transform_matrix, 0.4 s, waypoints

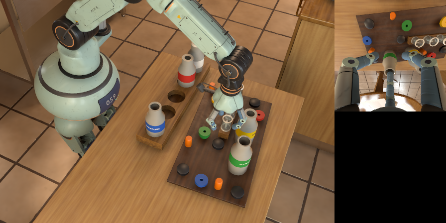R 569 -48 226, -1 0 -100, 50 87 0, 60, tips 0 -38 147, 33 19 147, -33 19 146. Base. Camera 725 -801 1145, -28 59 -76, 90 44 1
matrix: -0.868 0.497 -0.008 0.569 0.497 0.868 0.005 -0.048 0.010 0.000 -1.000 0.226; gripper: 0.060; thumb: 0.000 -0.038 0.147; index: 0.033 0.019 0.147; middle: -0.033 0.019 0.146
base: 0.000 0.000 0.000

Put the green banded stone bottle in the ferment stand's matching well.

matrix: -0.868 0.497 0.002 0.657 0.497 0.868 0.005 -0.048 0.001 0.005 -1.000 0.212; index: 0.034 0.019 0.147
